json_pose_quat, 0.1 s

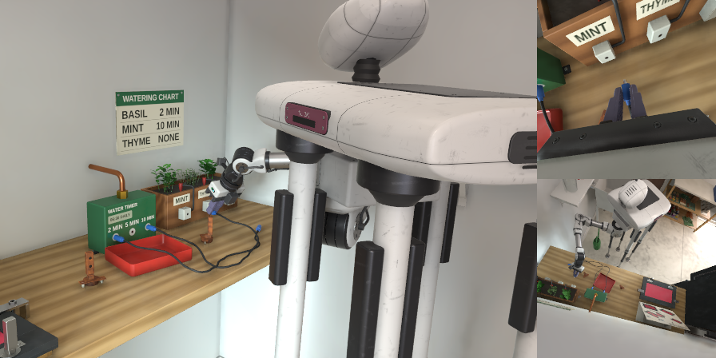R 828 95 78, 54 24 -81, 41 -91 0, 13. Base. Camera -657 545 554, 89 -38 -23, -38 -92 5
{"arm": {"position": [0.828, 0.095, 0.078], "rotation": [0.066, -0.930, -0.198, -0.304], "gripper": 0.013}, "base": [0.000, 0.000, 0.000]}

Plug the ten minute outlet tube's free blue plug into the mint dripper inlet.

{"arm": {"position": [0.845, 0.126, 0.069], "rotation": [0.089, -0.914, -0.258, -0.302], "gripper": 0.000}}
